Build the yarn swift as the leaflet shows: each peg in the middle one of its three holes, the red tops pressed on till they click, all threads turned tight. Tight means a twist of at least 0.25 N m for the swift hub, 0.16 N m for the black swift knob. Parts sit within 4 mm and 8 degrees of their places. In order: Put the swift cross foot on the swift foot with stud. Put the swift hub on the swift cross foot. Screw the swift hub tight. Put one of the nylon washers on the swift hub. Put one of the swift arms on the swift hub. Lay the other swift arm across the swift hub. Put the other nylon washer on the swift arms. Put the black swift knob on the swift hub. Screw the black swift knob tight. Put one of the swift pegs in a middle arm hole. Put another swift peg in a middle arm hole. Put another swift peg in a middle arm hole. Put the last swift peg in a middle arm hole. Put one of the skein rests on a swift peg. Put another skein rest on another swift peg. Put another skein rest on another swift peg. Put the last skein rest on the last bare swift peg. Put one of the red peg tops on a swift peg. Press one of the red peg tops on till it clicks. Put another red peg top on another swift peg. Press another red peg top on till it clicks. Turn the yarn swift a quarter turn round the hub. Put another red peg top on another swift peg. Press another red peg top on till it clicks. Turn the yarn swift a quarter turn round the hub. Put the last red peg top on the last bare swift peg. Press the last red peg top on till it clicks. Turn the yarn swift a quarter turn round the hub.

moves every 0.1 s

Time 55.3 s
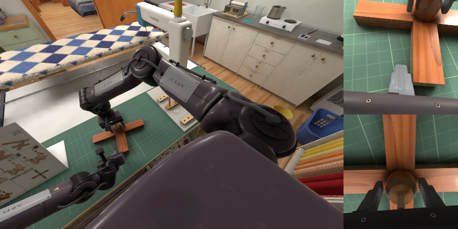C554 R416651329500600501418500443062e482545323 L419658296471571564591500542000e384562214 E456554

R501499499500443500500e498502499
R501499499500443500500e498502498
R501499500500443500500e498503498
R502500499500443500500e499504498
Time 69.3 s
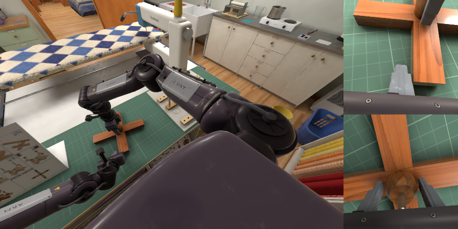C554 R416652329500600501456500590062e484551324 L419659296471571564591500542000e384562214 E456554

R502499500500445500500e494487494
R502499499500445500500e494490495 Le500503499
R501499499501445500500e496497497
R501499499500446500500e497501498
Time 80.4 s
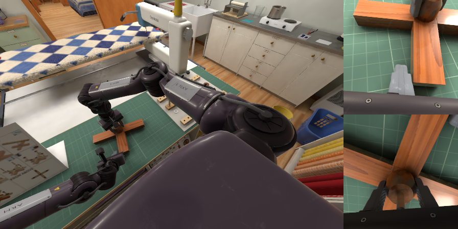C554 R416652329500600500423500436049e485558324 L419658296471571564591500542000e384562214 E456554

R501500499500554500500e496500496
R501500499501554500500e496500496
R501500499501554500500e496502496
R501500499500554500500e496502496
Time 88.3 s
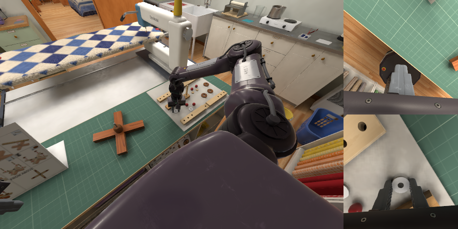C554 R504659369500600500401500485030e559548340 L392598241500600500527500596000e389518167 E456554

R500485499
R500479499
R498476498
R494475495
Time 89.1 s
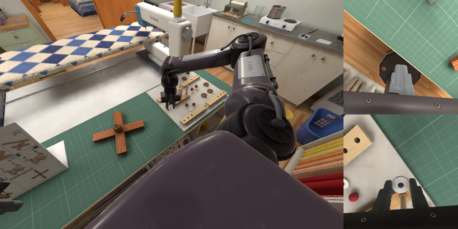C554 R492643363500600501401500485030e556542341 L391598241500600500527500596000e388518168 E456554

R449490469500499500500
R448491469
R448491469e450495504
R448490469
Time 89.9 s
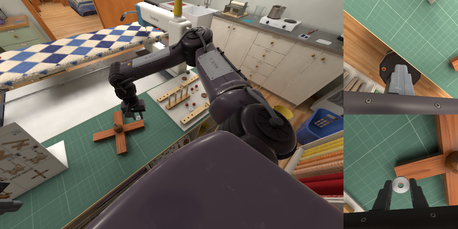C554 R446635337501600500401501483030e515539341 L392598241500600500527500596000e389518167 E456554

R450490471500499501500e448492479
R452490472e452498477
R458492475e459501477
R467494480
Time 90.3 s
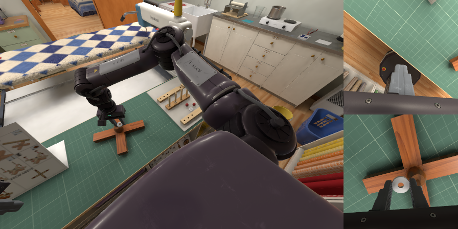C554 R425631325500600500402500482030e495537332 L392598241500600500527500596000e389518168 E456554

R480496488
R490497494
R497498497
hold
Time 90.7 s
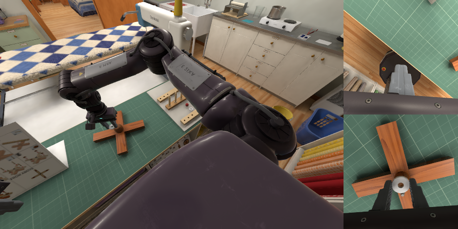C554 R418630321500600500402500482030e489537328 L392598241500600500527500596000e389518168 E456554

hold
hold
hold
hold
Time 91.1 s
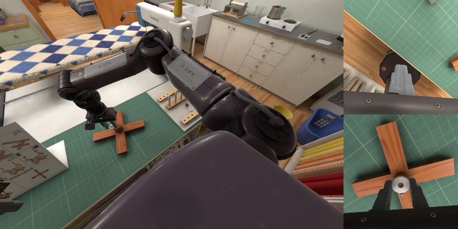C554 R418630321500600500402500482030e489537328 L392598241500600500527500596000e389518168 E456554

R503500501
hold
R503500501
hold
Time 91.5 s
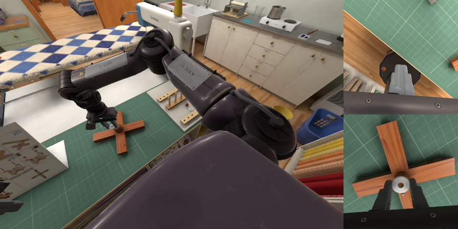C554 R419630321500600500402500482030e489537328 L392598241500600500527500596000e389518168 E456554

hold
hold
R500500504
R499501509
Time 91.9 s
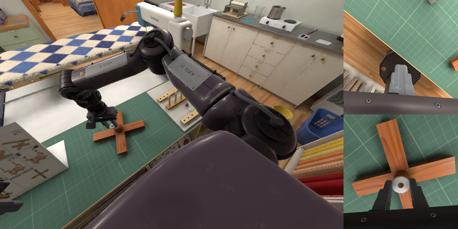C554 R418630323500600500402500482030e489537328 L392598241500600500527500596000e389518168 E456554

R499503514
R498504517
R498505514
R499505510501500500500
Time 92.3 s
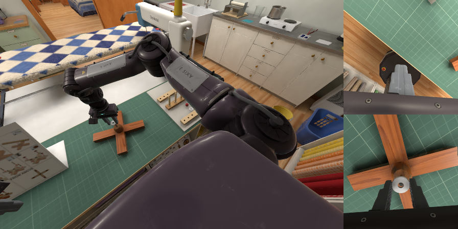C554 R417633329500600500402500482030e488538327 L392598241500600500527500596000e389518167 E456554

R501503505
R501502502
hold
L502499500
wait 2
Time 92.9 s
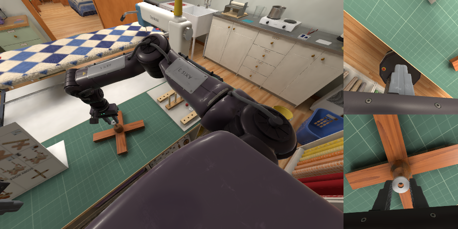C554 R416634330500600501402500482030e487539327 L392598241500600500527500596000e389518168 E456554

hold
R502500500
R502501500
R503503500499500501500
R502508499
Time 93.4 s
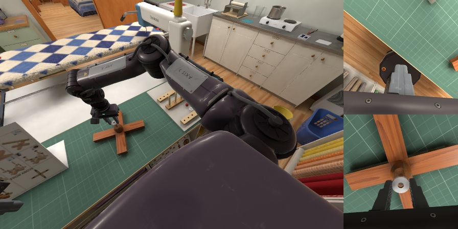C554 R417635330499600500402499482030e487540327 L392598241500600500527500596000e389518168 E456554

R502513499
R502517500
R502519500
R502514500
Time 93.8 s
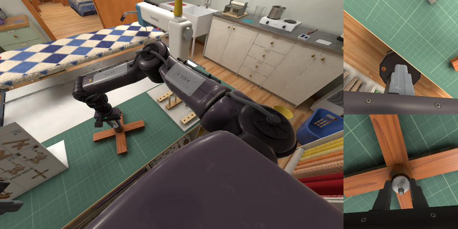C554 R417642330499600500402499482030e487544327 L392598241500600500527500596000e390518168 E456554

R502508500
hold
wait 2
R502500500500500500524
hold
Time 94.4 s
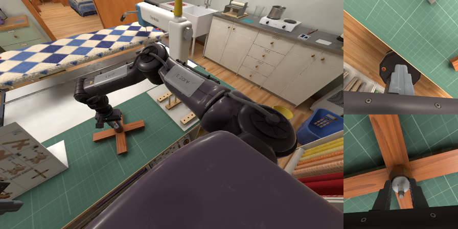C554 R417644330499600500402499482030e486545326 L392598241500600500527500596000e389518168 E456554

hold
hold
hold
hold
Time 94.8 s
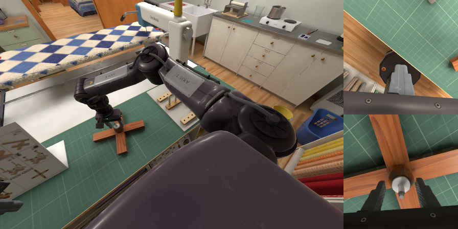C554 R417644330499600500402499482054e486545326 L392598241500600500527500596000e389518168 E456554

hold
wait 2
R502494500
R504487501500501500503
R509478504500503500500
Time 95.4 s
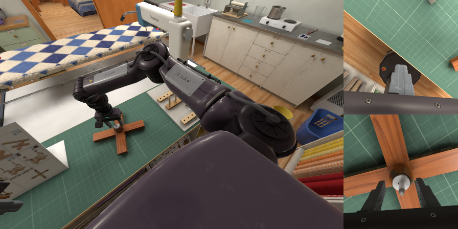C554 R417641330499600500401499483054e487544327 L392598241500600500527500596000e390518168 E456554

R516473508500504500507
R527473516500507500500
R537477522500510500508e531484518
R544486527500512500500
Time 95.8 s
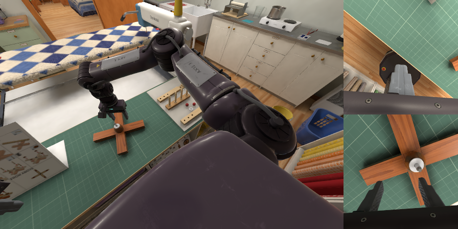C554 R428630337499600501400499493062e499537334 L392598241500600500527500596000e389518168 E456554

R548494529499513500500
R550499530499514499500
R550500530500515499500
R550500530500514500500
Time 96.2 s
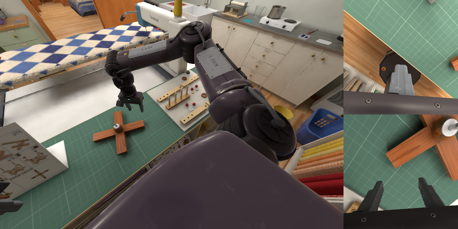C554 R448629350500600500401500515062e518536342 L392598240500600500527500596000e389518167 E456554

R550500530500514500500
R550499530500514500500e537499503
R547499528500514500500
R539500523500512500500
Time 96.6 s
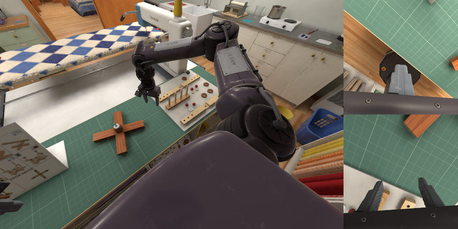C554 R469629363499600500407499536062e537536344 L392598241500600500527500596000e389518167 E456554

R531500518500509499500
R520499512500505499500
R511499506500503500500
hold
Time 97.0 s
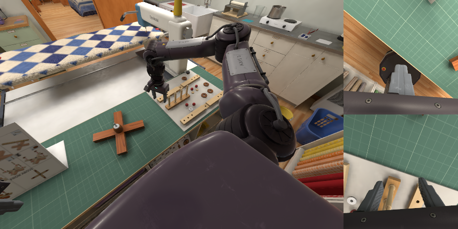C554 R479629369500600500410500544062e544537343 L392598241500600500527500596000e389518167 E456554

hold
hold
R501499499
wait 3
R500499498
